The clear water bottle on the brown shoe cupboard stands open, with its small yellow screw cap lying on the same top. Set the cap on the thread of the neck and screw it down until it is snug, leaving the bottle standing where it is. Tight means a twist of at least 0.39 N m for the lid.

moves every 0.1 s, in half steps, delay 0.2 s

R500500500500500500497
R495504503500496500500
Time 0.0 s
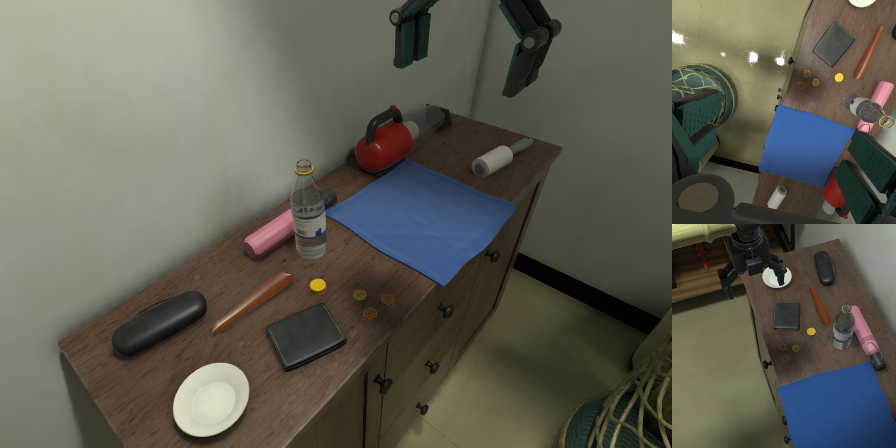C540 R530538356501600500427501568112e621491276

R483510507500490500489
R465524515500480500500
R445544524501466502489
R428564531501454502500
R418580534500448500488
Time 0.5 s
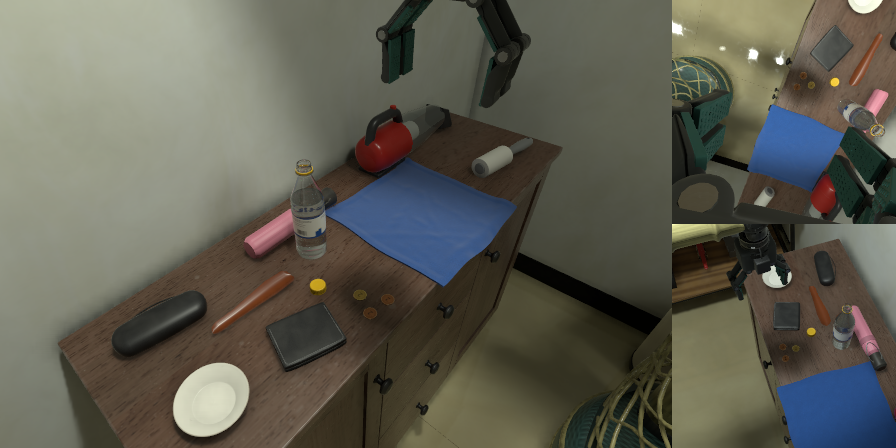C540 R524542358501600500419501559098e618491279

R418590534500444500500e433492560
R422598532501442502488e436494563
R430602530499442503500
R437604526499442503492
R443610525501442502500
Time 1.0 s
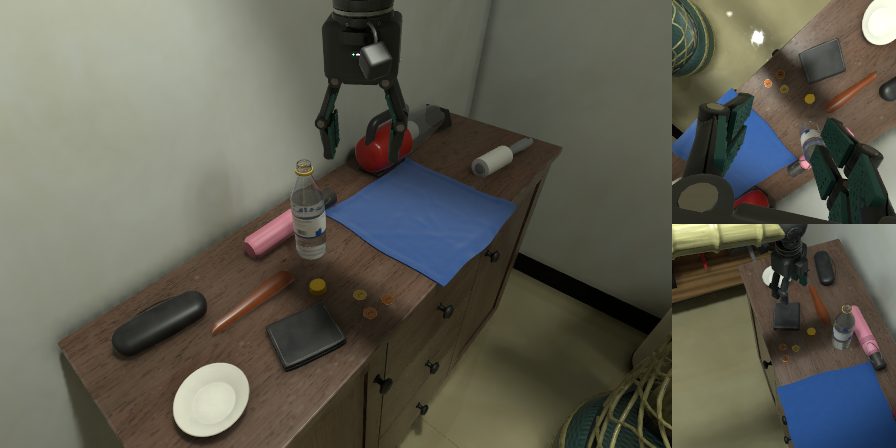C540 R503566367501600500401501513068e601489293

R450616521501442502500e442512555
R459620516499442503500e445510558
R468622513499442503500e449512556
R478620510501446502500e452516550
R485614506501450502500e456518545
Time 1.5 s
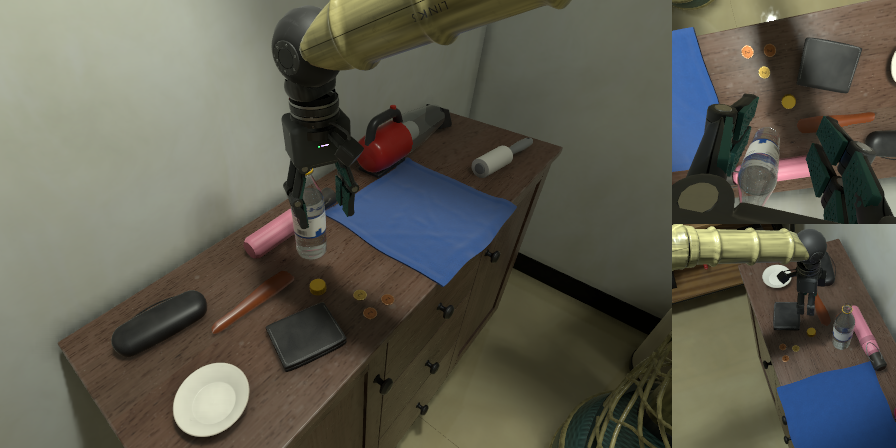C540 R490597373501600499408501460060e583492309

R493598504499466503500e462520535
R498576501499486503500e469520519
R502552499501496502500e479516507
R502532499
R502514499
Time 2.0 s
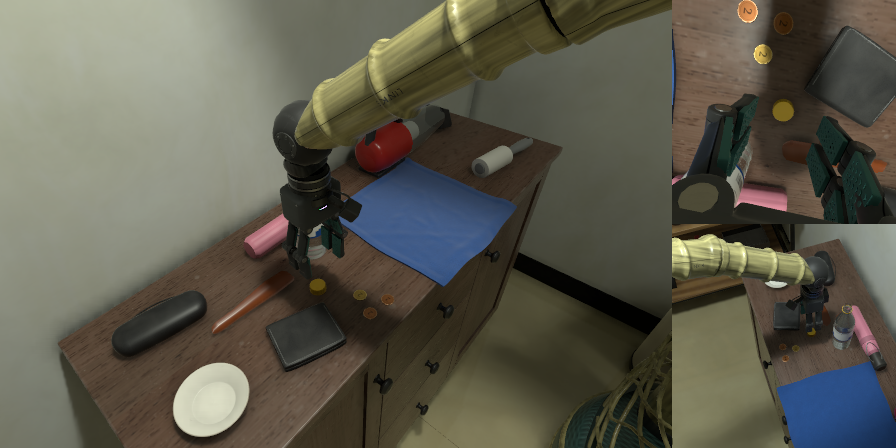C540 R486623374501600500425500434060e572498319

R502504499
hold
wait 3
R502496499
hold
hold
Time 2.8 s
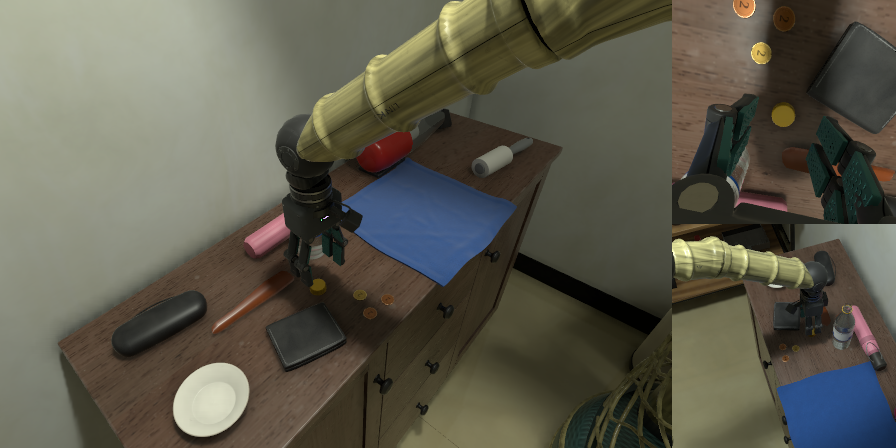C540 R486627374500600500425500434060e570499319

hold
R500510500500500500489
R499522503500500500484
R496538505
R496548505
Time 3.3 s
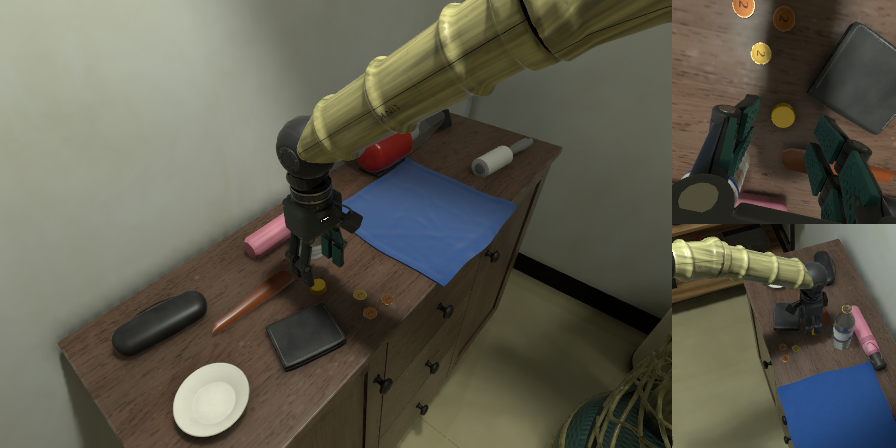C540 R486628374500600500425500434047e569500319

R497548504e480520513
R500538500e484514513
R502526499
R502514499500500500474
R500508500
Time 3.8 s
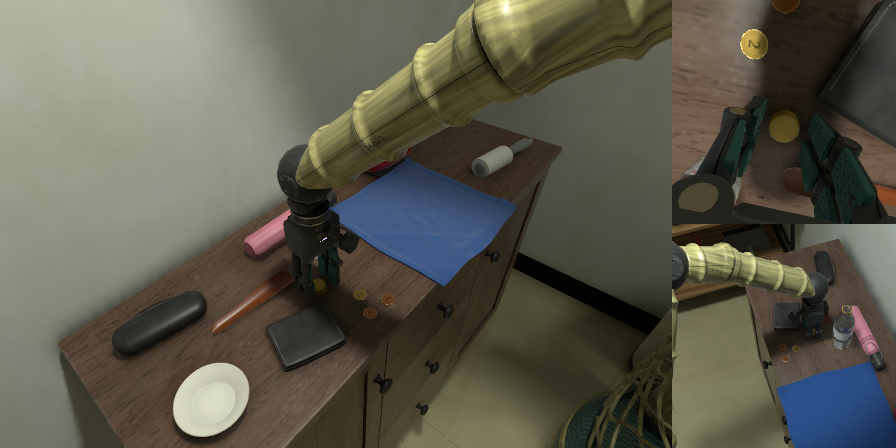C540 R486639375501600500425501434044e564505322

R500502500
hold
hold
hold
R502486499
R502472499501496502500
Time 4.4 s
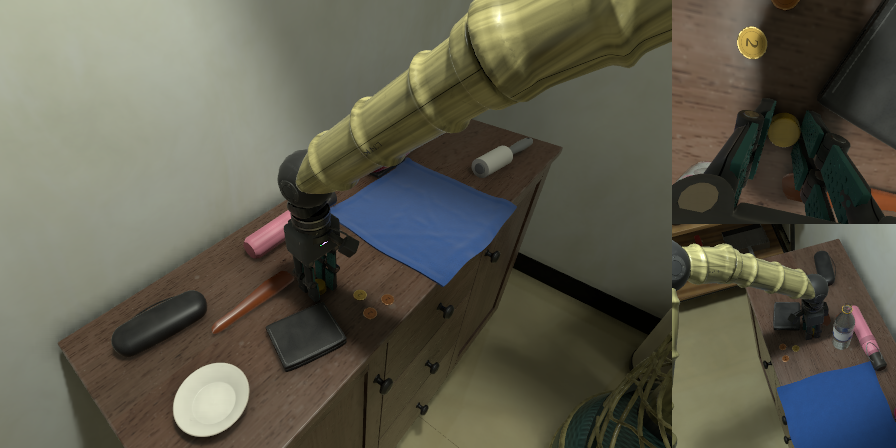C540 R485641375501600500425501434029e563506322

R502446499501478502500
R501422502500454500500e533460507
R500400504499434498500e540458498
R500392504499424498500e542462488
R500388504502418499500e541466484
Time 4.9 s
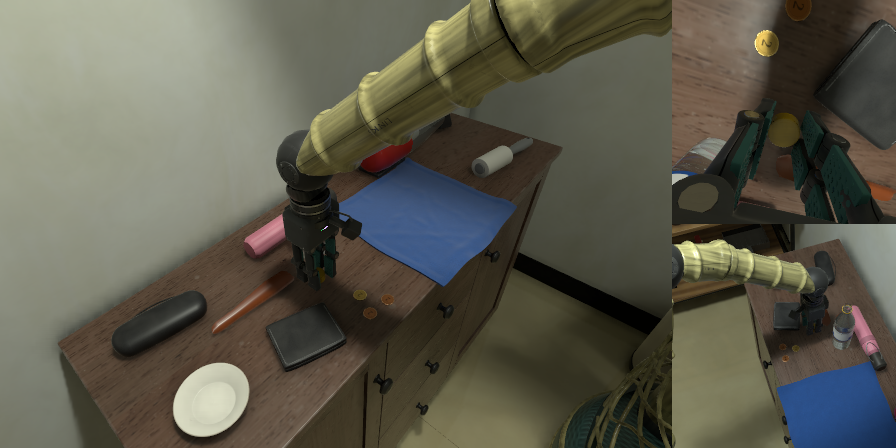C540 R485630375500600500438500422028e568500322

R500388509502418499500e537472484
R499390514500418500500e530478488
R496390523499416498500e525480495
R494394535501416497500e512490498
R492402548502418499500e504494507
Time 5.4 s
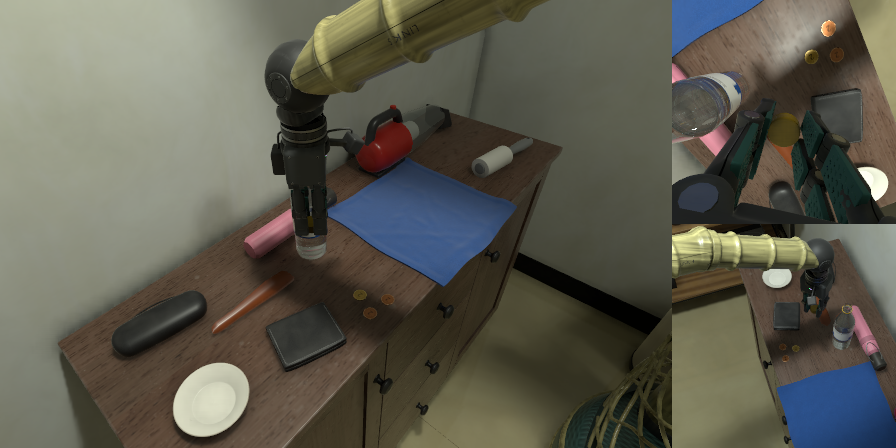C540 R485601378499600500507500400028e579491319

R488424561500424500500e493494529
R488446573500430500500e482500542
R487472571500440500500e478506542
R489492559500454500500e474514528
R495500540502470499500e479512516
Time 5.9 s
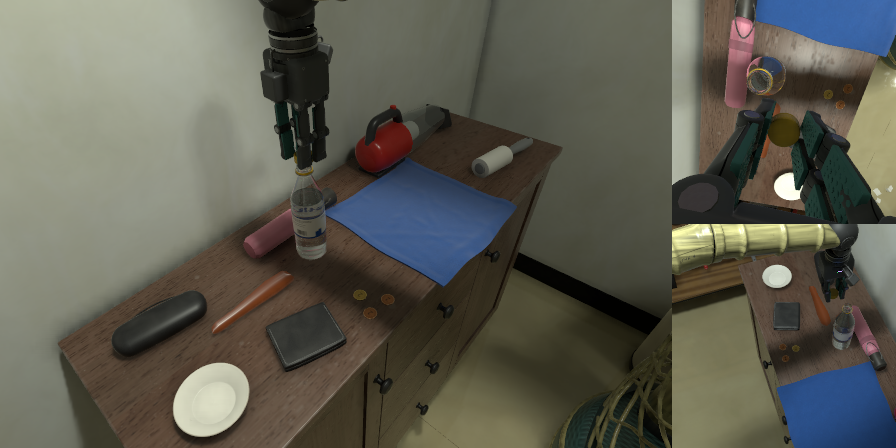C540 R483578392500600500572500431028e579489324

R498502522502482499500
R500500509
hold
hold
R502500499
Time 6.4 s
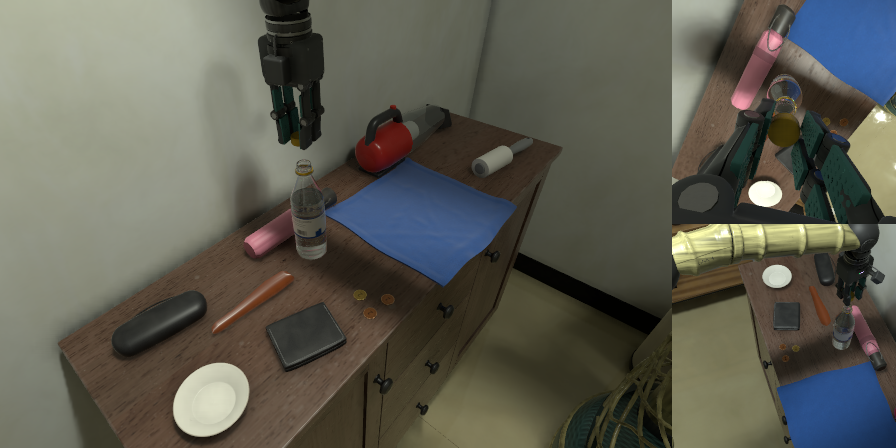C540 R481577401500600500588500452028e575491329

hold
hold
R503510501
R504522500
R504532500
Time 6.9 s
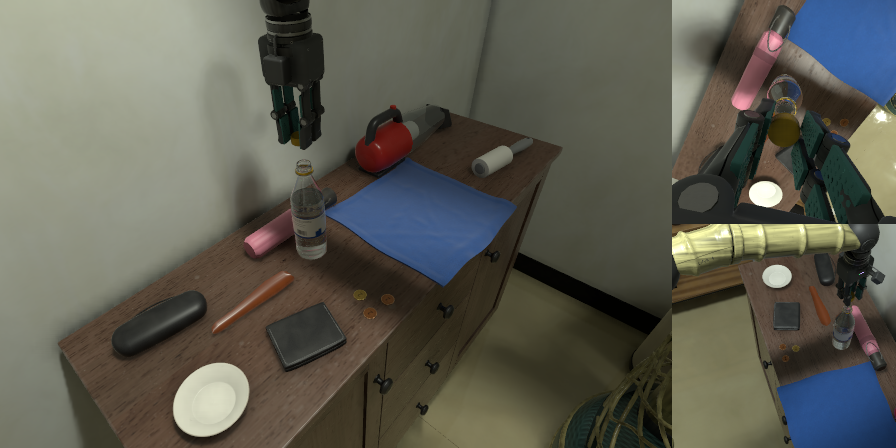C540 R481577401500600500588500452028e575491329

R502536499
R502530499
R503524501
R503518501
R502516499
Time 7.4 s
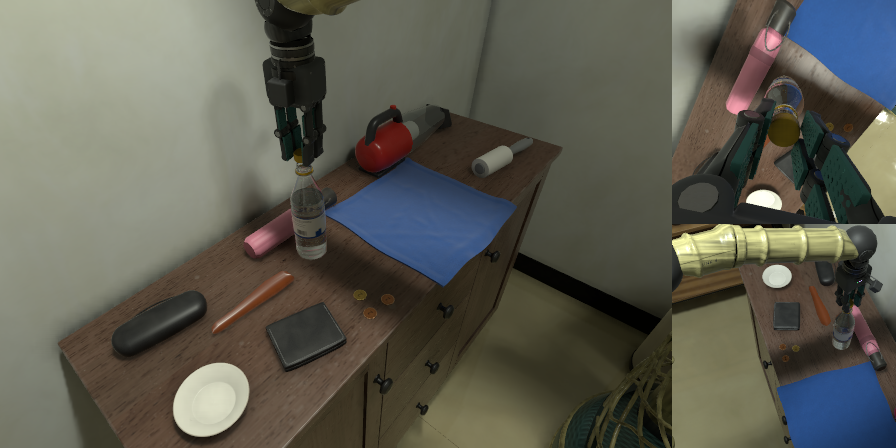C540 R482586401500600500588500452028e573492329

R499514498
R500514500501504502500
R500512500498522501500
R500514500500546500500
R499516498500576500500
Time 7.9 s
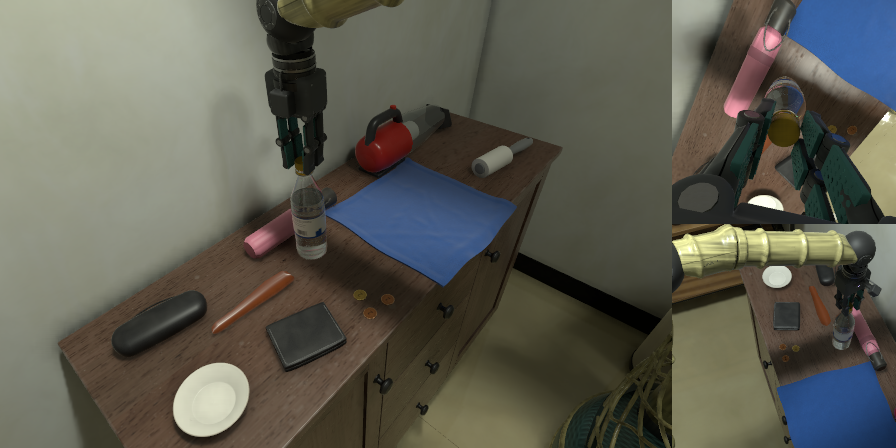C540 R482589402500600500586500449028e572494329

R499516498500600500500
R500516500500610500500
R500518500498612501500e470558457
R500518500498612501500e471556461
R500518500500612500500e470560462
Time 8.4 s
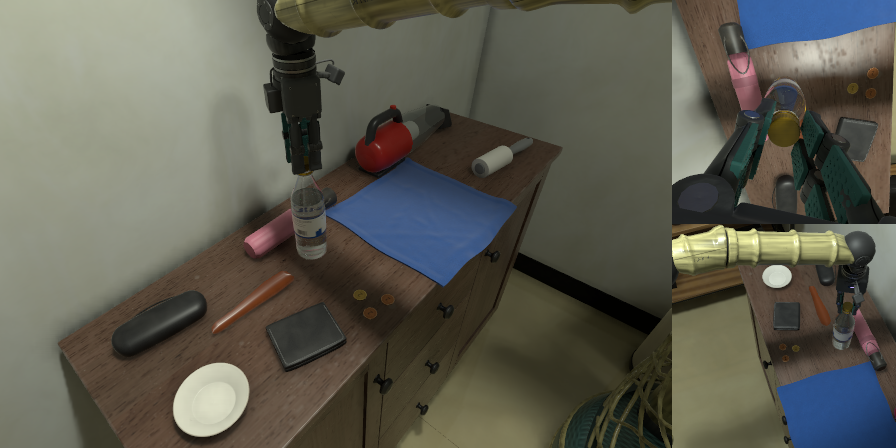C540 R482589402500600501523501403028e566505318

R499518498499612498500e472562465
R499518498498610501500
R500518500498610501500
R499520498498612501500
R499520498498612501500
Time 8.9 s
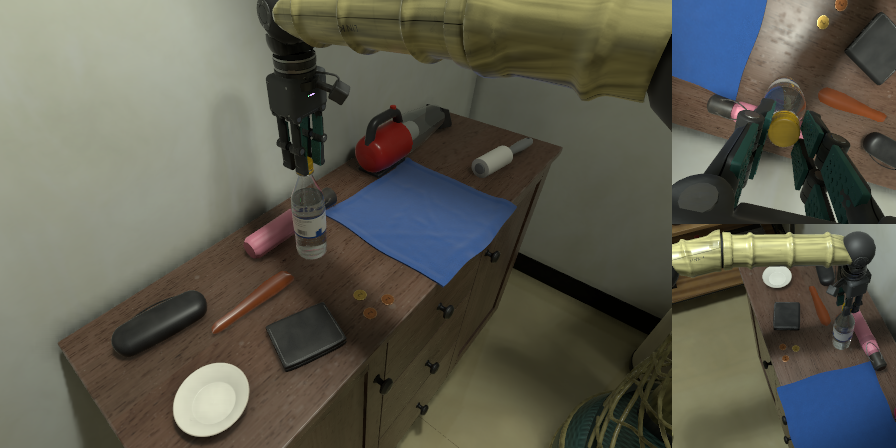C540 R482589402500600500429500430028e559519308

R499520498497610499500
R497520499497610499500
R497520499498608501500
R499520498498606501500
R499520498498608501500
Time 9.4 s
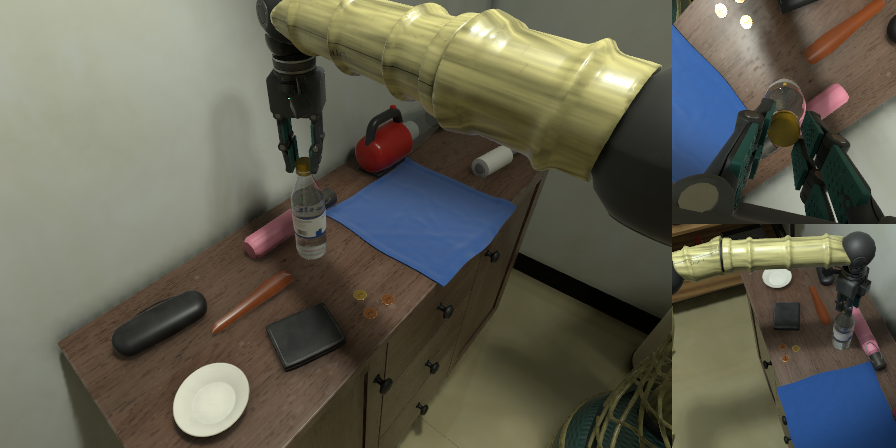C540 R482589402500600500403500524028e554533303

R497520499498606501500
R497520499498606501500
R497520499498592501500
R497520499498570501500
R500514500498544501500
